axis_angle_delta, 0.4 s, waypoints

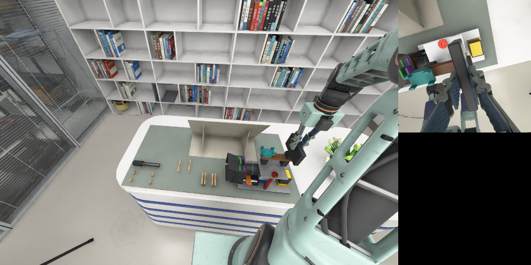R 429 -209 319, 0 0 -100, 0 -100 0, 17. Base. Camera 1 144 787, 69 7 -72, 11 -99 0

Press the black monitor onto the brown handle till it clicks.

position: 0.0 0.0 -0.9; rotation: -0.92 -0.34 -0.21 0.1; gripper: 0.7
base: 0.0 0.0 0.0
